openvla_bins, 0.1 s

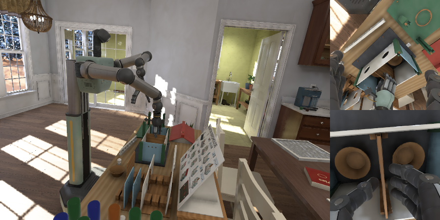R -68 189 1391, -6 94 34, 12 -33 94, 16, tips 0 -18 145, 23 15 147, 0 16 146, -23 16 146. L -197 -73 1511, 0 99 13, 82 -8 57, 126, tips 0 76 145, 23 -74 147, 0 -74 147, -23 -74 147. Base. Camera 709, 9 -96 -27

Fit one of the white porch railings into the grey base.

129 119 126 128 128 128 43 128 125 128 128 132 128 128 131 128 128 131 128 128 128 128 128 128 128 255 128 128 128 128 128 128 128 128 128 128 128 128 128 128 128
